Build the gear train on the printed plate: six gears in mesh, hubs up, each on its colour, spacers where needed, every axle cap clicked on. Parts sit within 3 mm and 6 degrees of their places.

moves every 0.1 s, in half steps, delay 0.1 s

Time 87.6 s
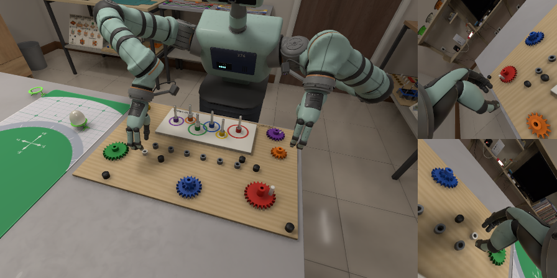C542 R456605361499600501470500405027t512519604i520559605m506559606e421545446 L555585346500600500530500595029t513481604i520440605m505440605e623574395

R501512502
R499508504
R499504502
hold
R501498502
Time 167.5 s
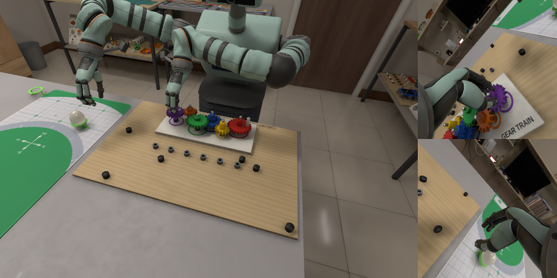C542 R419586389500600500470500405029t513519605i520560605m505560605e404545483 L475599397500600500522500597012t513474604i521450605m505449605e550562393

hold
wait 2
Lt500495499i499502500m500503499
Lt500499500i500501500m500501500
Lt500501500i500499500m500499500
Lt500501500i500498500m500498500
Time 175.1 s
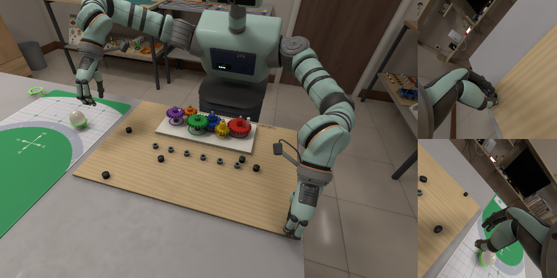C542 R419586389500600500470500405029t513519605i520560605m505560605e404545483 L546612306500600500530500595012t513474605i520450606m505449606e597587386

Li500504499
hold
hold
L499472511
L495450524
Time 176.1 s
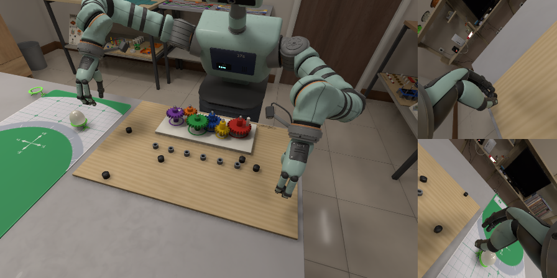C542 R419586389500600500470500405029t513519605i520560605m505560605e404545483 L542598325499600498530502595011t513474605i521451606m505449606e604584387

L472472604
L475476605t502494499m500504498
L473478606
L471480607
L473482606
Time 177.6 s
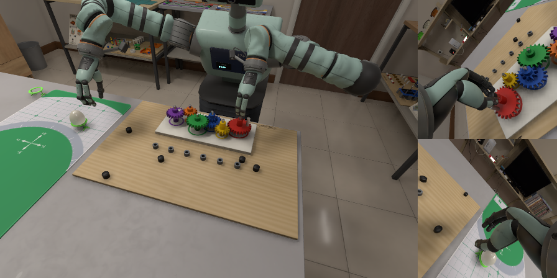C542 R419587388500600500470500405029t513519605i520560605m505560605e404545483 L526592385500600500530500596011t514474605i521451606m505450605e604564387

hold
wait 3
L501498502
L500500500
L500506500
L502508501
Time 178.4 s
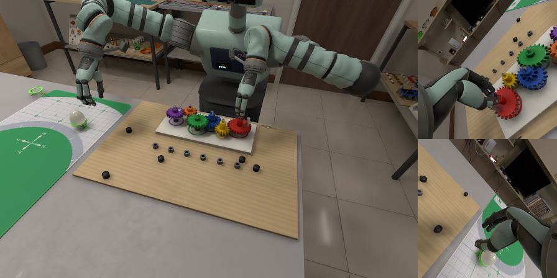C542 R419586389500600500470500405029t513519605i520560605m505560605e404545483 L526593385500600500530500596011t514474605i521451606m505450605e604564387

L502510501
L502508501
L501506502
L501504502t499493498m500502499
hold
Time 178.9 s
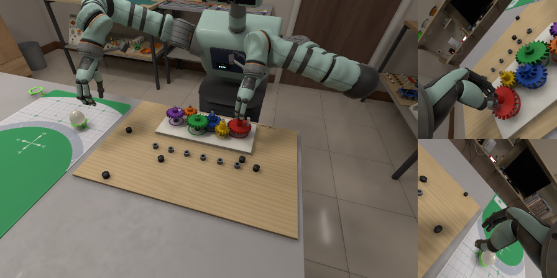C542 R419586389500600500470500405029t513519605i520560605m505560605e404545483 L526596385500600500530500596011t514474605i521451606m505450605e604566387

hold
hold
Lt501497499i499502499m500502499
Lt501500500i500501500m500501500
Lt500501500i500499500m500499500
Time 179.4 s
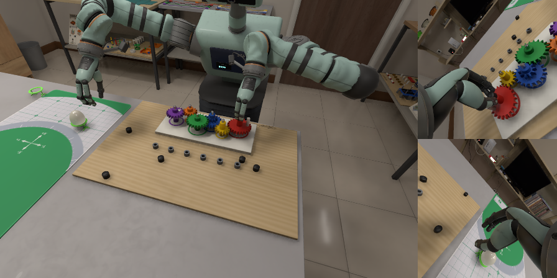C542 R419586389500600500470500405029t513519605i520560605m505560605e404545483 L526596385500600500530500596012t513474605i520451606m506449606e604566387

Lt500501500i500498500m500498500
Lt500502500i500497500m500497500
Lt500503500i500497500m500497500
Lt500507500i500490500m500492500
Li500492500m500494500
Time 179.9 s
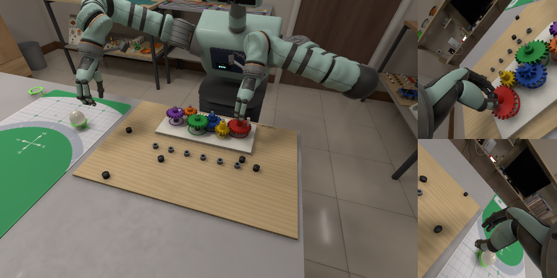C542 R419586389500600500470500405029t513519605i520560605m505560605e404545483 L526596385500600500530500596018t513477605i521448606m506446606e604566387

Lt500503500
hold
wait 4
L502492501
L502478501502500499500
L499472498
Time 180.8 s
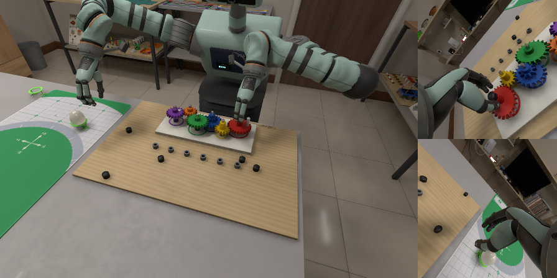C542 R419586389500600500470500405029t513519605i520560605m505560605e404545483 L526595385500600500530500596028t513481605i521440606m506440606e604566387

L497478490
L497486482
L497494476
L497500482
L498504492e494522495
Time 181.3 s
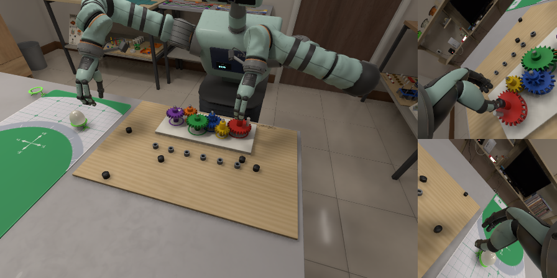C542 R419586389500600500470500405029t513519605i520560605m505560605e404545483 L525591381500600501530499595028t513481605i521440606m506440606e603564387

L500504500e494524495
L501506504e495516497
L503506503
L502510501
L502516501
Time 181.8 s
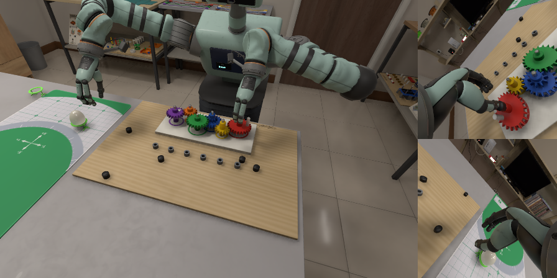C542 R419586389500600500470500405029t513519605i520560605m505560605e404545483 L525593380500600501530499596028t513481605i521440606m506440606e603567387

L502522501t499500500
L502524499
Lt499501500
L501524498
hold
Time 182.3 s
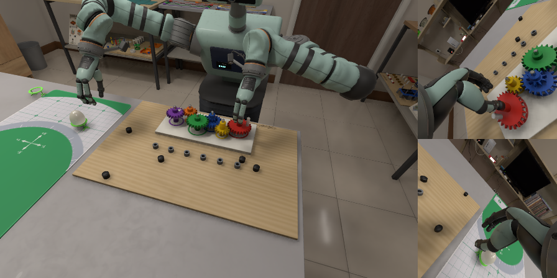C542 R419586389500600500470500405029t513519605i520560605m505560605e404545483 L525593380500600502530499596027t513480604i521440606m506440606e603568387

Lt500501501
L502516501
L503504503
L504494499
L507484490492500500500t501501501
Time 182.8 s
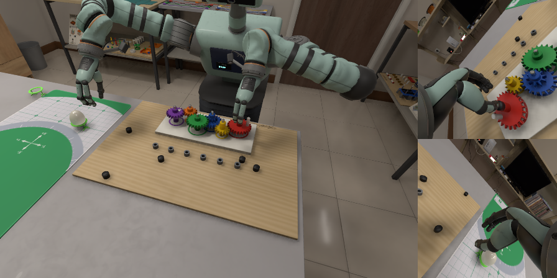C542 R419587388500600500470500405029t513519605i520560605m505560605e404545482 L525593380500600502530498595028t512481604i521440606m506440606e603567387

L516484468
L526500438
L534520415t500499500e524566505
L537532406e521574506
L534540411
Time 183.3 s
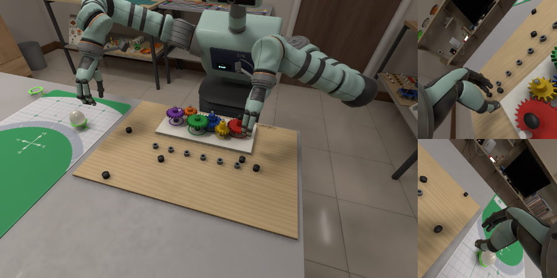C542 R419586389500600500470500405029t513519605i520560605m505560605e404545483 L530595364500600499530500595029t513482605i521440606m506440606e607573388

L531544422
L523540443
L512532471
L504522493498502501500
L500514500
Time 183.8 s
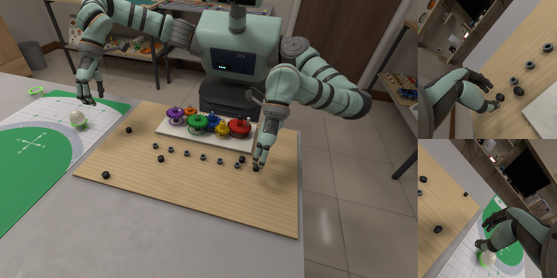C542 R419586389500600500470500405029t513519605i520560605m505560605e404545483 L536605349500600499530501595028t513481605i521440606m506440606e611586390

L501508502
L501506502
hold
hold
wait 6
L501508502
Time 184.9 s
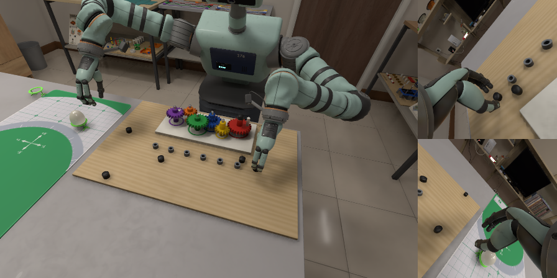C542 R419586389500600500470500405029t513519605i520560605m505560605e404545483 L535607348500600499530501595028t513481605i521440606m506440606e611588390

L500516500502500499500
L500516500
L502514501
L502510501
hold
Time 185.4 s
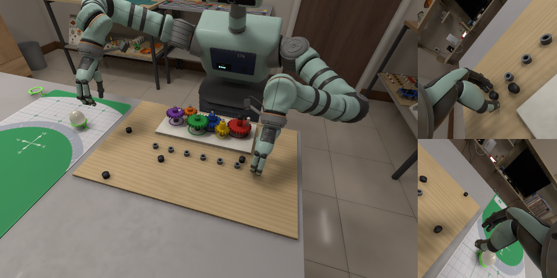C542 R419586388500600500470500405029t513519605i520560605m505560605e404545483 L535611348500600500530500595028t513481605i521440606m506440606e611590390

L501498502
L501498502t500496500i499504500m500504500
Lt500494500i499507500m500506500
Lm500506500
Lt500495500i500507500m500506500
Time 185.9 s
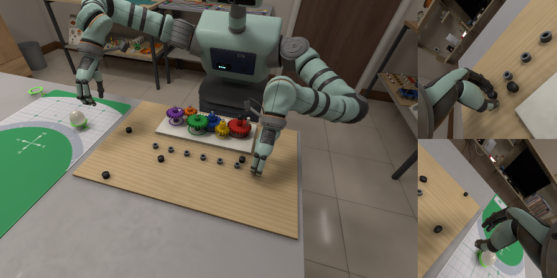C542 R419586389500600500470500405029t513519605i520560605m505560605e404545483 L535612348500600500530500595020t513477605i520444606m506444606e611591391

Lt500495500i500507500m500506500
Lt500495500i500507500m500506500
Lt500499499i500504499
Lt500495498m500503498
Lt500494498
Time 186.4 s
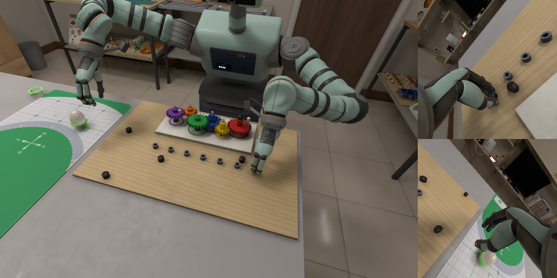C542 R419586389500600500470500405029t513519605i520560605m505560605e404545483 L535612348500600500530500595012t513475605i520451606m506450607e611590391

hold
Lm499501499
hold
hold
L496474509
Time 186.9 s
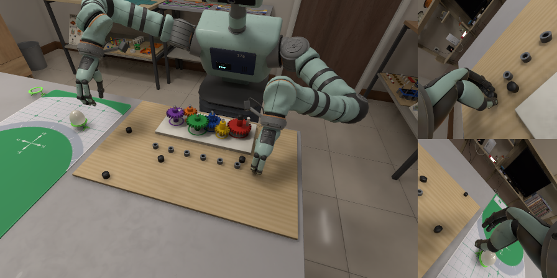C542 R419586389500600500470500405029t513519605i520560605m505560605e404545483 L535612348500600500530500595011t513474604i520450606m505450605e611591391

L490452517
L476442538
L461438557
L451442568
L449450575502498499500
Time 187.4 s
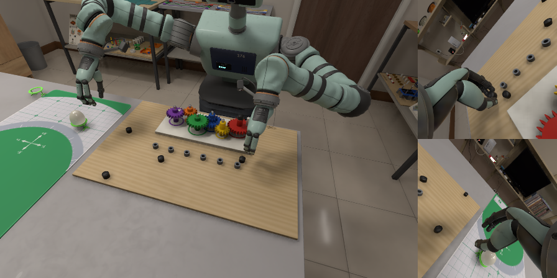C542 R419586389500600500470500405029t513519605i520560605m505560605e404545483 L529600358500600499530501595011t513474604i520450606m505450605e607582388

L446458578
L448462578
L454474570t501496499i499504499e448464492
L461486557
L477500536
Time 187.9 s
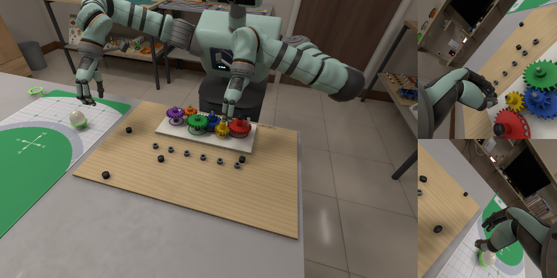C542 R419586389500600500470500405029t513519605i520560605m505560605e404545483 L515591377501600500529500596011t513474604i520450606m505450605e594567385

L492508517
hold
hold
L502496501501500502500
hold
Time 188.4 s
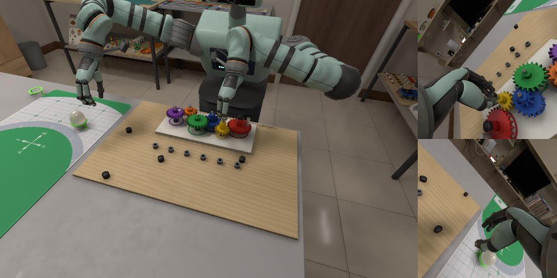C542 R419586389500600500470500405029t513519605i520560605m505560605e404545483 L513592381500600500529500596011t513474604i520451606m505450605e590565385

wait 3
L501498502
hold
L501498502
L500500500
L502506499
L502510501
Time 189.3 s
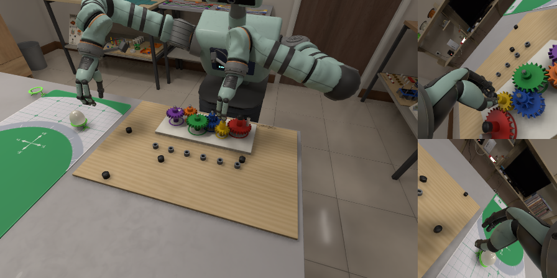C542 R419586389500600500470500405029t513519605i520560605m505560605e404545483 L512593381500600500529500596011t513474604i520451606m505450605e590566385

L503510503
L503508503
L502506501498500501500
L501504502
hold
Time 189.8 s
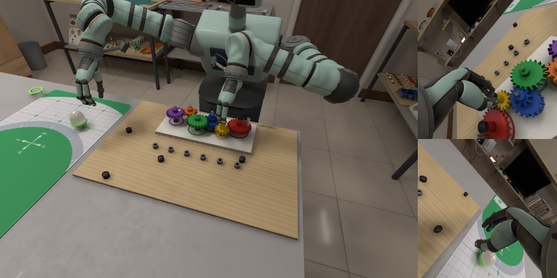C542 R419586389500600500470500405029t513519605i520560605m505560605e404545483 L513596380500600500529500596011t513474604i520451606m505450605e590568384

hold
hold
hold
L502498501
hold
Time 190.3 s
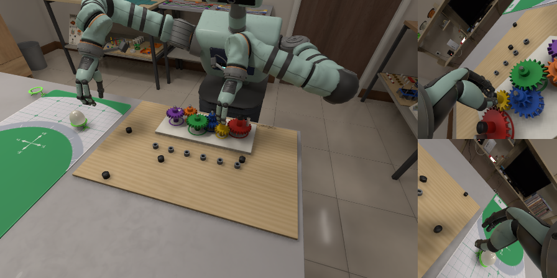C542 R419586389500600500470500405029t513519605i520560605m505560605e404545483 L512596381500600500530501596011t513474604i520451606m505450605e590569384

L502498501
hold
L502498501
hold
L502498501t501496499i499502499
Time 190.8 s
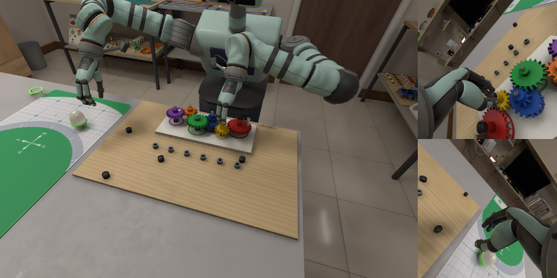C542 R419586389500600500470500405029t513519605i520560605m505560605e404545483 L513596380500600500530501596011t513474604i520451606m505450605e590569384

Lt500499500i500501500m500501500
Lt500501500i500499500m500499500
Lt500501500i500499500m500498500
Lt500502500i500498500m500497500
Lt500503500i500497500m500497500
Lt500506500i500493500m500494500
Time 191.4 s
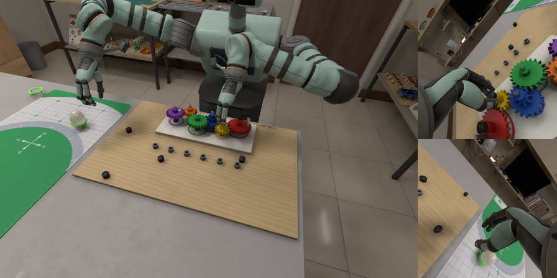C542 R419587389500600500470500405029t513519605i520560605m505560605e404545483 L513597380500600500530500596014t512476605i520449606m505448605e591569384

Lt500506500i500491500m500493500
Lt500503500
Li500496500
hold
hold
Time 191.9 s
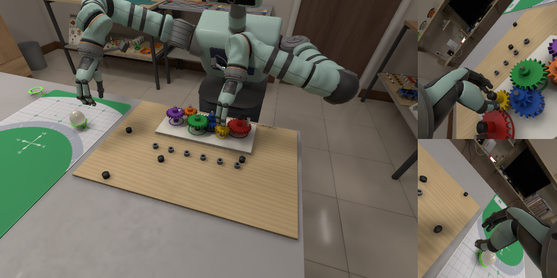C542 R419586389500600500470500405029t513519605i520560605m505560605e404545483 L513597380500600500530500596028t512481605i520440606m505441605e591569384

L502494501
L502482501
L501470502502500499500
L498472494
L497480484
L496490478e493518498
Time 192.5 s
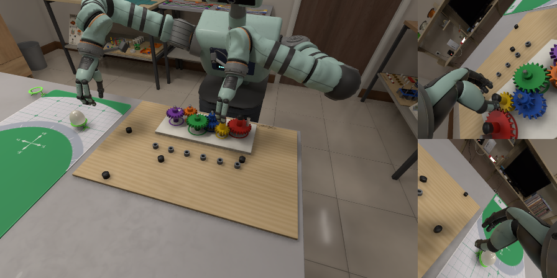C542 R419586389500600500470500405029t513519605i520560605m505560605e404545483 L512592380500600500529500596028t512481605i520440606m505441605e590566385

L496498478e491526496
L498502486
L501506496
L502504501
L503506503
